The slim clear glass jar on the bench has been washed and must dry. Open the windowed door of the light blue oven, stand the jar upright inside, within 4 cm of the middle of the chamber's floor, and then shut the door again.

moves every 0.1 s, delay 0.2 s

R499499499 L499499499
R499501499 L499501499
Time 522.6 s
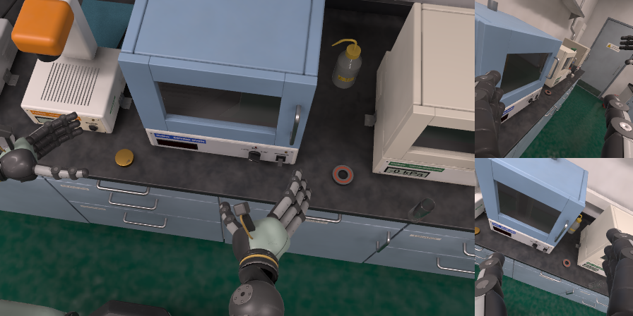C567 R511712316507550586590460516126t500425645i523574647m500574647r477574647e510707185 L417739352595508531531468411126t500576645i523426647m500426647r477426647e272725327

R499506499e500506500 L499506499e500507500
R499512498e500514500 L499513499e500514500
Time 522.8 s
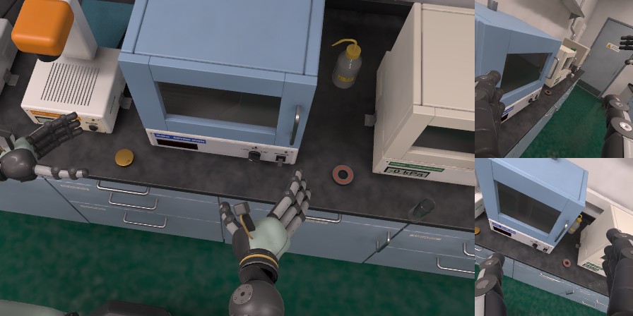C567 R511712316507550586590460516126t500425645i523574647m500574647r477574647e510707185 L417739352595508531531468411126t500576645i523426647m500426647r477426647e272725327

R499517498e501519501 L499518499e500519500
R499521499e500520499 L499521499e500520500
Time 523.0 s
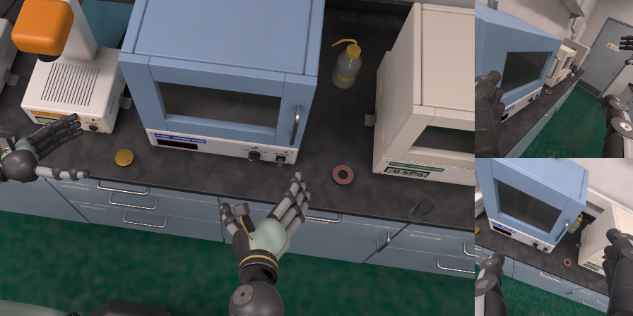C567 R511713316507550586590460516126t500425645i523574647m500574647r477574647e510708185 L417740352595508531531468411126t500576645i523426647m500426647r477426647e272726327

R499524499e499521499 L499524499e501518501
R499522499e500521500 L499521499e501520501
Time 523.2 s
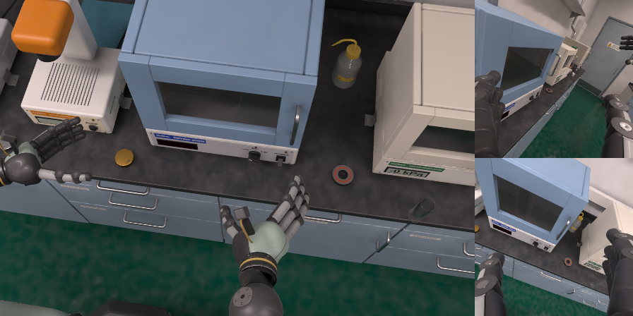C567 R511718316507550586590460516126t500425645i523574647m500574647r477574647e510713185 L417746352595508531531468411126t500576645i523426647m500426647r477426647e272730327

R499520499e500521500 L499520499e500522500
R499521499e500522500 L499522499e500521500
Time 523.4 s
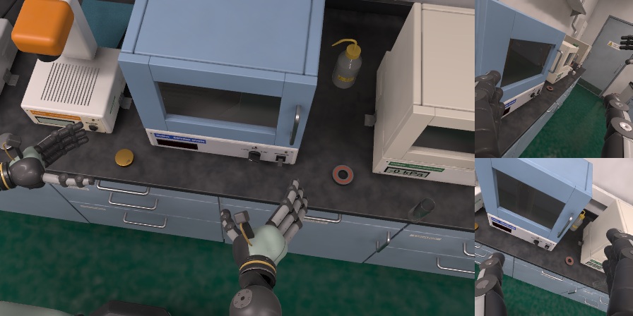C567 R511723316507550586590460516126t500425645i523574647m500574647r477574647e509717185 L417750352595508530531468411126t500576645i523426647m500426647r477426647e272734327

R499522498e501523500 L499522499e500522500
R499520499e501522501 L499520499e500523500
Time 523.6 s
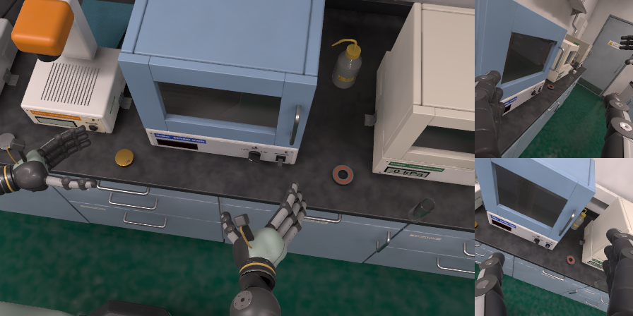C567 R511727316507550586590460516126t500425645i523574647m500574647r477574647e509722185 L417755352595508531531468411126t500576645i523426647m500426647r477426647e272739327

R499521499e501521501 L499521499e500522500
R499520499e500521500 L499520499e500522500
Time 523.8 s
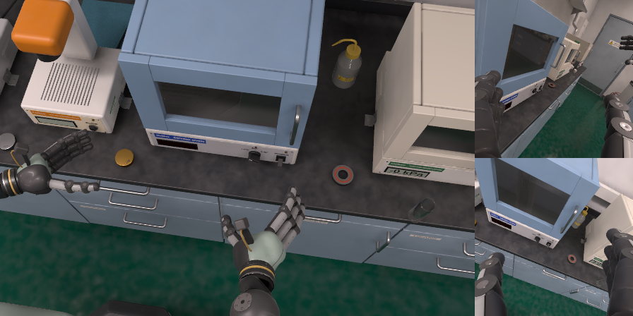C567 R511734316507550586590460516126t500425645i523574647m500574647r477574647e509727185 L417761352595508530531468411126t500576645i523426647m500426647r477426647e272744327

R499521498e500522500 L499521499e500522500
R499520499e500521500 L499520498e500521500
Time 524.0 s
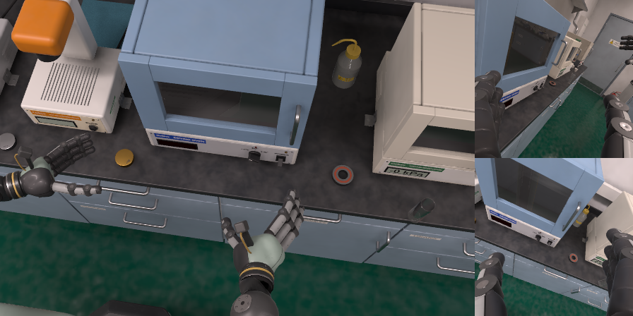C567 R511739316507550586590460516126t500425645i523574647m500574647r477574647e509732185 L417766352595508531531468411126t500576645i523426647m500426647r477426647e272749327

R499521499e501521500 L500521498e500521500
R499519499e501521501 L500520499e500524500
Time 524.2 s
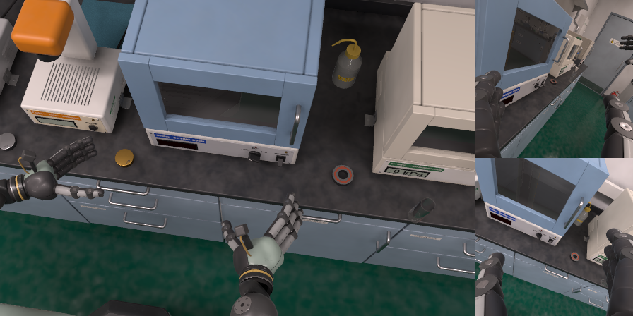C567 R511743316507550586590460516126t500425645i523574647m500574647r477574647e509737185 L417771352595508531531468411126t500576645i523426647m500426647r477426647e272754327

R499515499e502519502 L499515500e499521499
R499509499e501513502 L499509499e499513499
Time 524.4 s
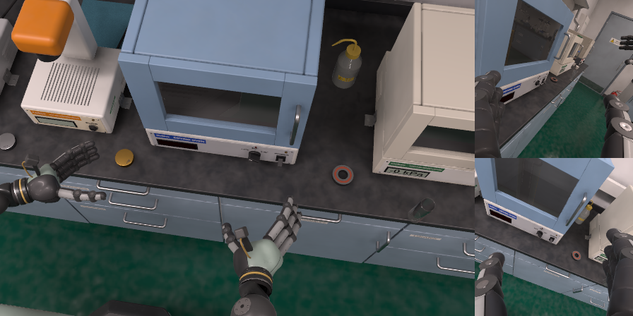C567 R511748316507550586590460516126t500425645i523574647m500574647r477574647e509742185 L417776352595508530531468411126t500576645i523426647m500426647r477426647e272758327

L499503498
hold
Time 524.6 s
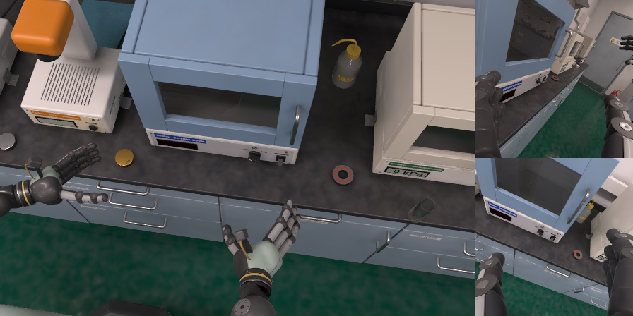C567 R511751316507550586590460516126t500425645i523574647m500574647r477574647e510746185 L417779352595508531531468411126t500576645i523426647m500426647r477426647e272764327

L499499499
hold
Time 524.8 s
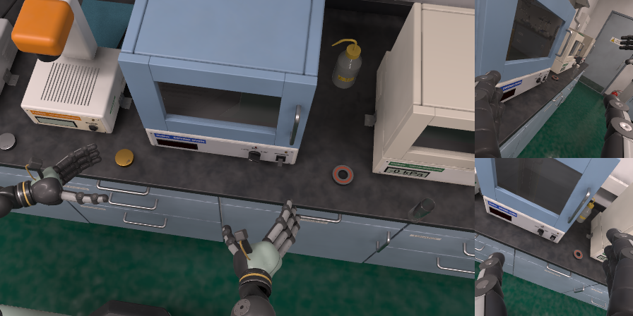C567 R511751316507550586590460516126t500425645i523574647m500574647r477574647e510747186 L417779352595508531531468411126t500576645i523426647m500426647r477426647e272765327

hold
R502501503500501502500t500502500i500498500m500498500r500498500
R504503507499502505500t500505500i500495500m500495500r500495500
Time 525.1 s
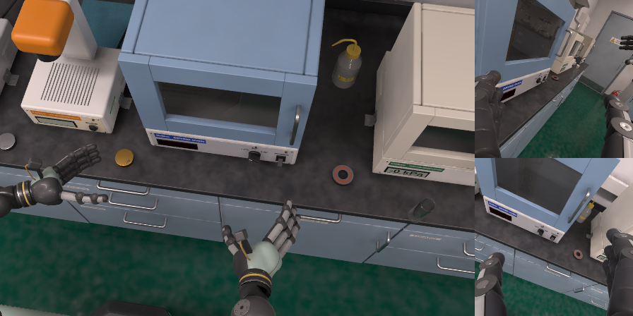C567 R511751316507550586590460516126t500425645i523574647m500574647r477574647e510747186 L417779352595508531531468411126t500576645i523426647m500426647r477426647e272765327

R508505514498504508500t500508500i500492500m500492500r500492500
R512507521498505511500t500510500i500490500m500490500r500490500
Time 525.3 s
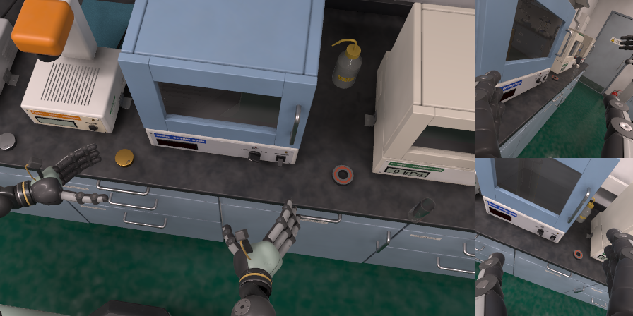C567 R511752317507551586591461515126t500425645i523573647m500573647r477573647e510747186 L417779352595508531531468411126t500576645i523426647m500426647r477426647e272765327

R515510527498506513500t500510500i500489500m500489500r500489500
R516513530498507514500t500508500i500489500m500489500r500489500
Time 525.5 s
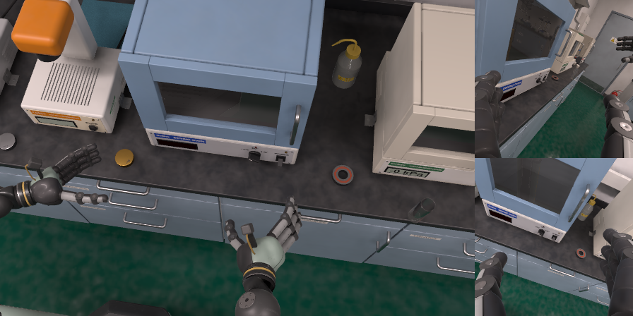C567 R513753320506552585593467513121t500429645i523568647m500568647r477568647e513745189 L417779352595508531531468411126t500576645i523426647m500426647r477426647e272765327

R516515534498508512500t500507499i500489499m500489499r500489499
R517516537499508511500t500506499i500489499m500489499r500489499
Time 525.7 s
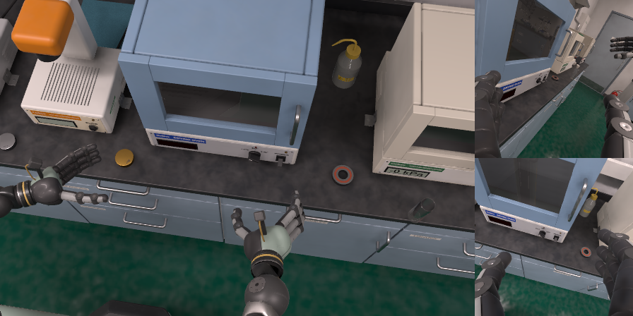C567 R517755326504554584597477510109t500435646i523562647m500562647r477562647e518743195 L417779352595508531531468411126t500576645i523426647m500426647r477426647e272765327

R517516540500508509500t500506500i500489500m500489500r500489500
R518514541501508508500t500507499i500489500m500489500r500489500
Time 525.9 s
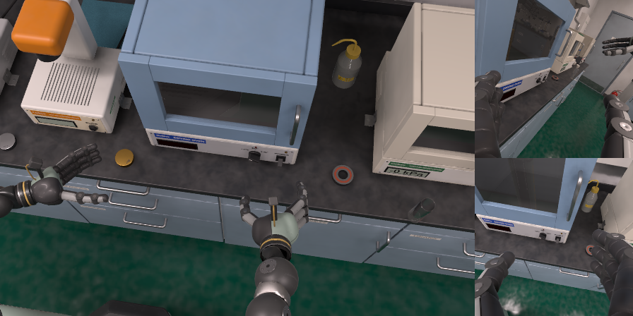C567 R520759333504556582599487505098t500440646i523555647m500555647r477555647e523742203 L417779352595508531531468411126t500576645i523426647m500426647r477426647e272765327

R516512540501508507500t500509499i500489500m500489500r500489500
R514509536502508506500t500510500i500488500m500488500r500488500
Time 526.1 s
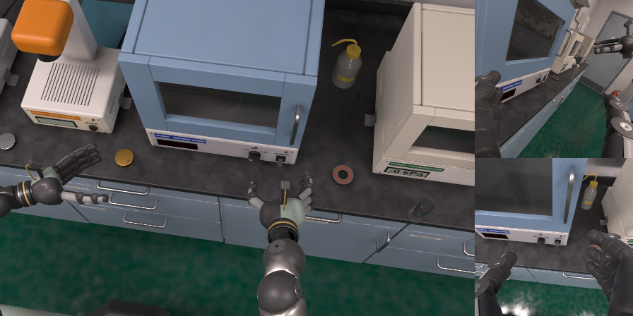C567 R525763342504557582600495499088t500443645i523548646m500548646r477548646e528742212 L417779352595508531531468411126t500576645i523426647m500426647r477426647e272765327

R510505527502506504500t500510500i500488500m500488500r500488500
R506501516502504502500t500510500i500488500m500488500r500488500
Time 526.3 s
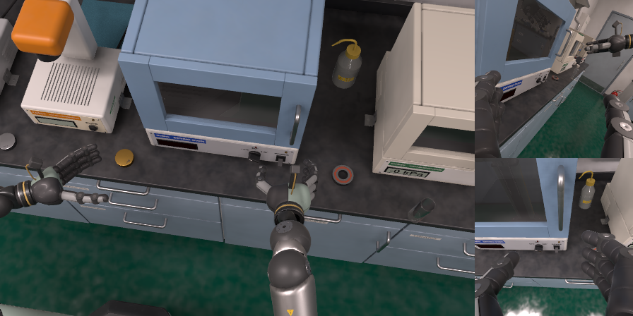C567 R529766352505557582600501493077t500447645i523542646m500542646r477542646e532745221 L417779352595508531532468411126t500576645i523426647m500426647r477426647e272765327

R502499506t500510500i500490500m500490500r500490500
Rt500510500i500495500m500495500r500495500
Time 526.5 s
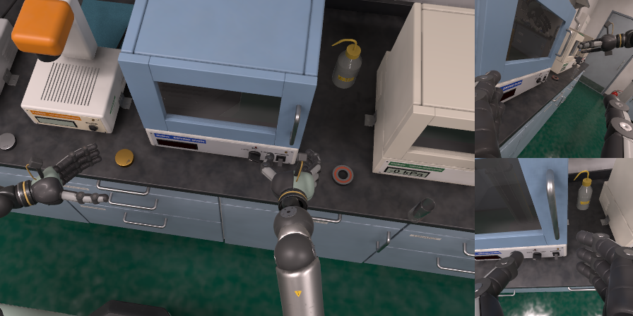C567 R531768359507557582599505488066t500452645i523535647m500535647r477535647e534748228 L417779352595508531532468411126t500576645i523426647m500426647r477426647e272765327

Rt500511500i500496500m500496500r500496500
Rt500512500i500498500m500498500r500498500
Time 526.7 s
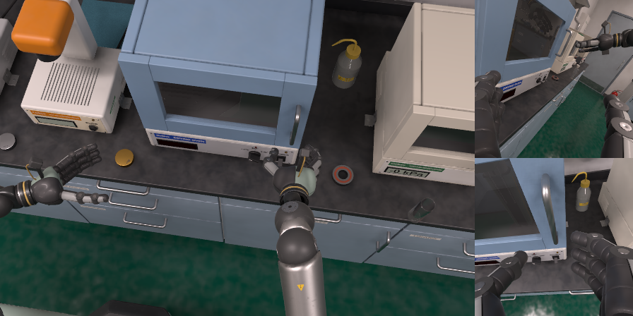C567 R532768361508556583599506487054t500458645i523529647m500529647r477529647e535749230 L417779352595508531531468411126t500576645i523426647m500426647r477426647e272765327

Rt500503500i500498500m500498500r500498500
Rt500512497i500493498m500493498r500493498
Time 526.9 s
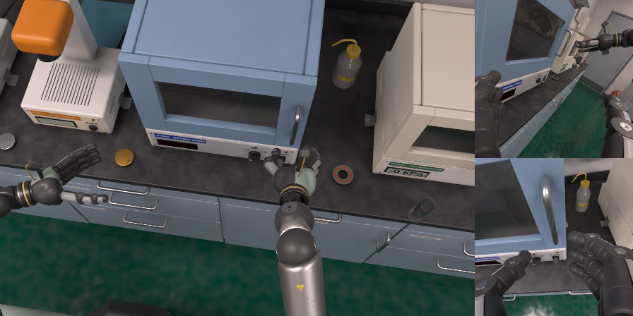C567 R532768360508556583599505487046t500463645i523526646m500526646r477526646e535749230 L417779352595508531531468411126t500576645i523426647m500426647r477426647e272765327

Rt500502500i500500501m500500501r500500501
R498498498t500504500i500501500m500501500r500501500
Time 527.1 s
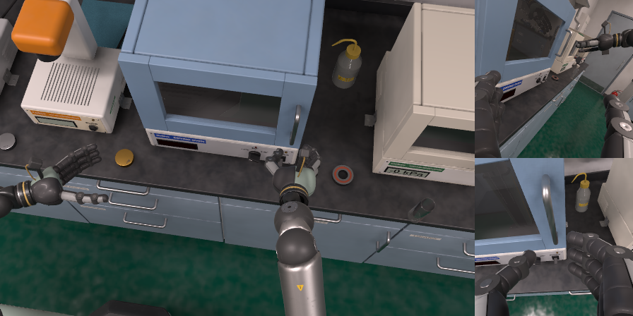C567 R532768360508556583599505487039t500468645i523525646m500525646r477525646e535749230 L417779352595508531531468411126t500576645i523426647m500426647r477426647e272765327

Rt500507499i500498500m500498500r500498500
Rt500501501i500502500m500502500r500502500
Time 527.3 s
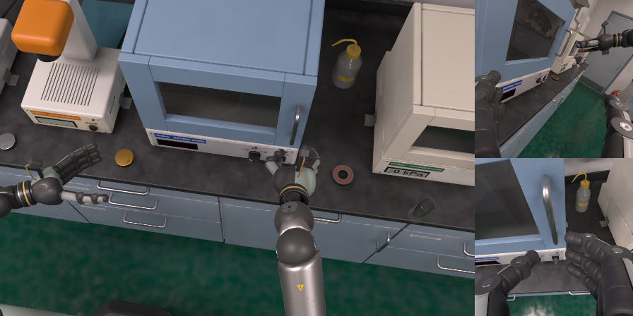C567 R532768360508556583599505487032t500472644i523522646m500522646r477522646e535749230 L417779352595508531531468411126t500576645i523426647m500426647r477426647e272765327

hold
Rt500498501
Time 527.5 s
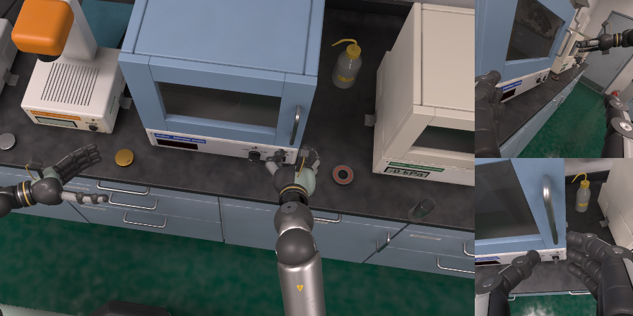C567 R532767360508556583599505487033t500473644i523524646m500524646r477524646e535749230 L417779352595508531531468411126t500576645i523426647m500426647r477426647e272765327

R498500501
R499501505
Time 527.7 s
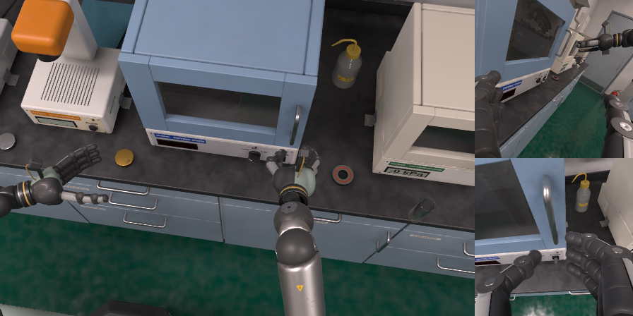C567 R532767360508556583599505487032t500474645i523524646m500524646r477524646e535749230 L417779352595508531531468411126t500576645i523426647m500426647r477426647e272765327

R500504511
R501507518
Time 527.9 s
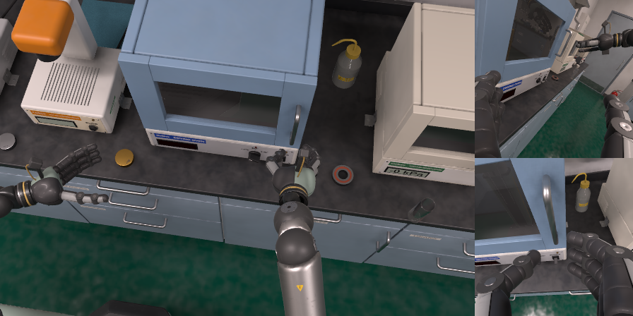C567 R532768361508556583599505487034t500474645i523525646m500525646r477525646e535749230 L417779352595508531531468411126t500576645i523426647m500426647r477426647e272765327

R501509523501500500500t500504500i500497500m500497500r500497500
R501509525t500505500i500495500m500495500r500495500
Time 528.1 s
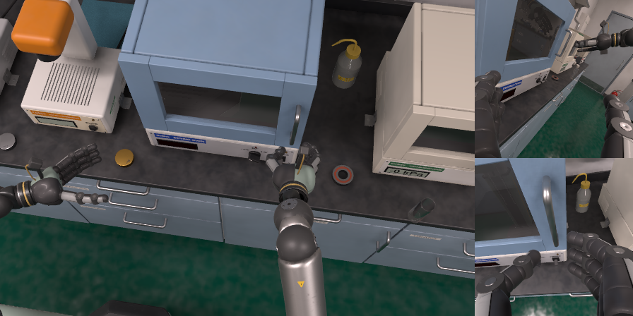C567 R532768363508556583599505487034t500474645i523525646m500525646r477525646e536750233 L417779352595508531531468411126t500576645i523426647m500426647r477426647e272765327

R501508523t500505500e503514525
R501507519t500505500i500495500m500495500r500495500e501511521
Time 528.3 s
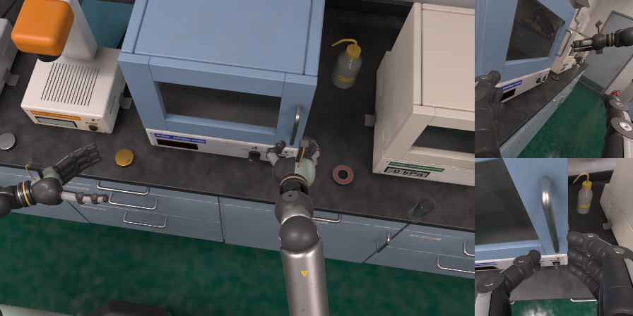C567 R533771368508555583599506487033t500474645i523525646m500525646r477525646e537754239 L417779352595508531531468411126t500576645i523426647m500426647r477426647e272765327

R500504513t500505500i500495500m500495500r500495500e500509517
R499502508t500505500i500495500m500495500r500495500e501507511
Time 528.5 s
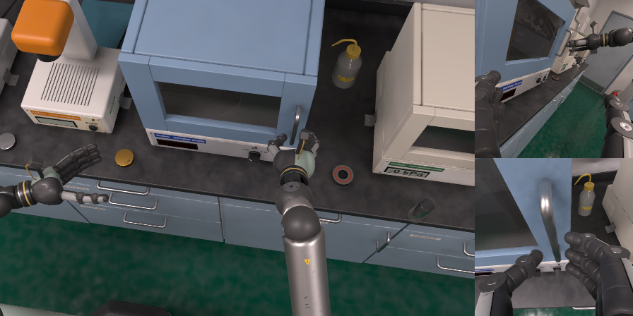C567 R533773374508555583599506487026t500477645i523521646m500521646r477521646e538757244 L417779352595508531531468411126t500576645i523426647m500426647r477426647e272764327

R499500504t500505500i500495500m500495500r500495500
Rt500505500i500495500m500495500r500495500
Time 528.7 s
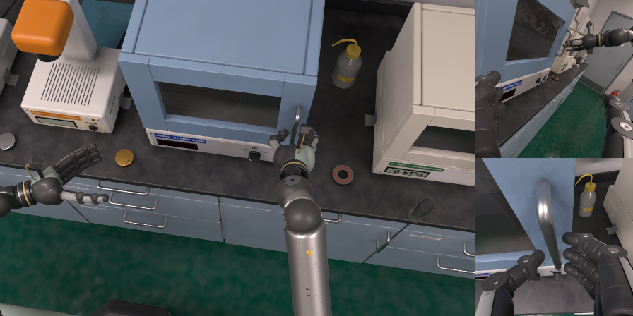C567 R534774377508555583599506487021t500480645i523519646m500519646r477519646e538759248 L417779352595508531531468411126t500576645i523426647m500426647r477426647e272764327

R499499499t500505500i500495500m500495500r500495500
R499499498501500500500t500505500i500495500m500495500r500495500
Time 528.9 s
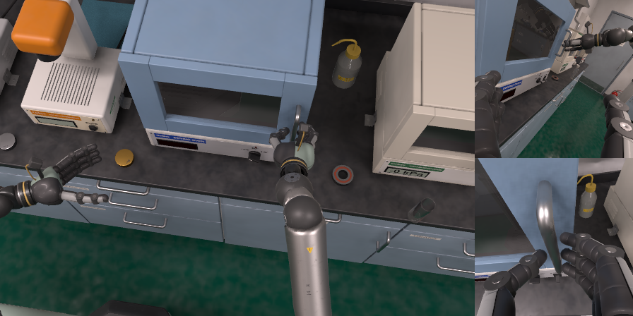C567 R534775379508555583599506487016t500483645i523516646m500516646r477516646e538759249 L417779352595508531531468411126t500576645i523426647m500426647r477426647e272764327

Rt500505500i500495500m500498500r500495500
R498499499t500501500i500495500m500501500r500501500
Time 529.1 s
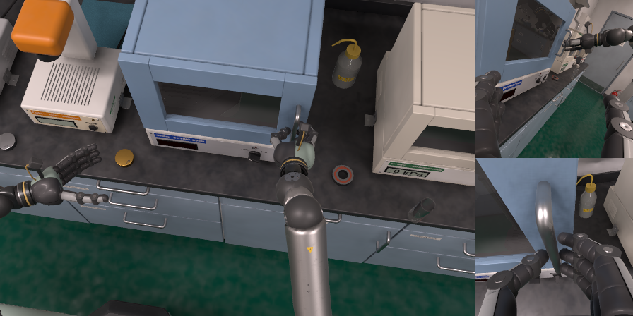C567 R534775379508555583599506487012t500485645i523514647m500514647r477514647e538759249 L417779352595508531531468411126t500576645i523426647m500426647r477426647e272764327

Ri500495500
Rt500500499i500495500m500500499r500501499
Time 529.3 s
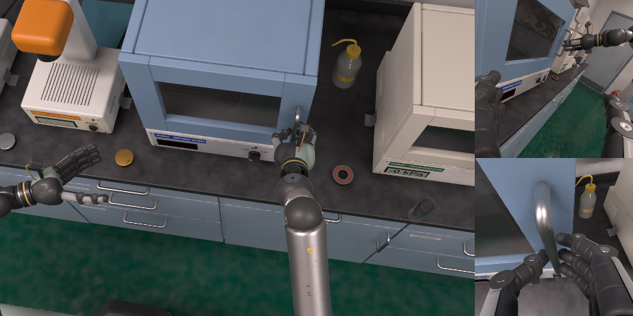C567 R534775378508554584599506487008t500487645i523510647m500513647r477512647e538759248 L417779352595508531531468411126t500576645i523426647m500426647r477426647e272764327

Rt500507497i500499499m500495498r500494498
Rt500512495i500497498m500492498r500491498
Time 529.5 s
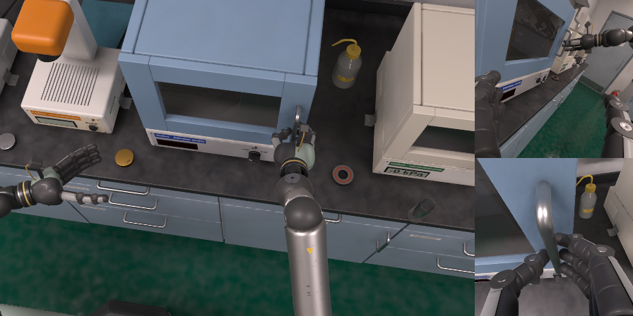C567 R534775379508554584599506487009t500487645i523508647m500514647r477513647e538759249 L417779352595508531531468411126t500576645i523426647m500426647r477426647e272764327

Rt500516493i500496497m500490497r500489497
R498498496
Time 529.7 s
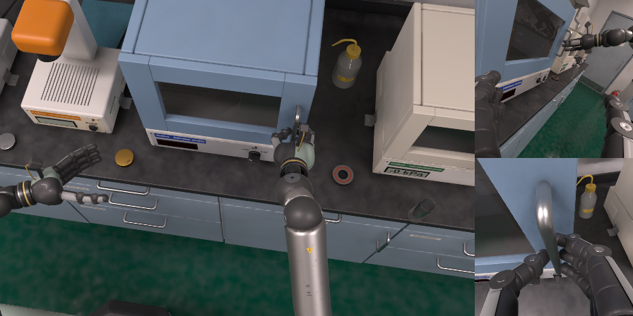C567 R534775379508554583599506487007t500488645i523505646m500513647r477513647e538759249 L417779352595508531531468411126t500576645i523426647m500426647r477426647e272764327

R497498492499499500500
R495498486
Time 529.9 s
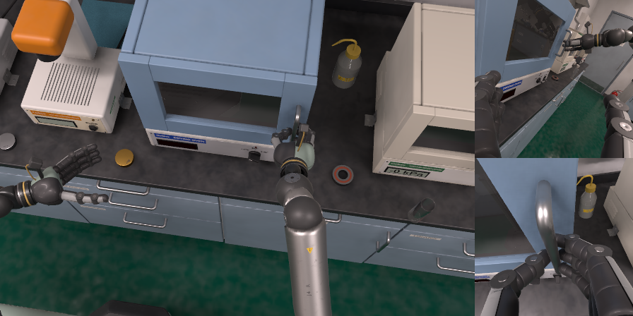C567 R534775379508555583599506487006t500489645i523504645m500512647r477512647e538759249 L417779352595508531531468411126t500576645i523426647m500426647r477426647e272764327

R492498477499498501500e499490480
R489498469498496501500e498485472
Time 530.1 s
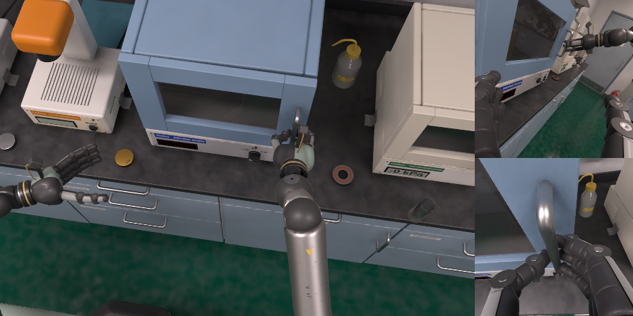C567 R533775377507555583599505488006t500489644i523502644m500513647r477512647e538758248 L417779352595508531531468411126t500576645i523426647m500426647r477426647e272764327

R486498463497494500500e495481466
R483498461497493500500e492479462
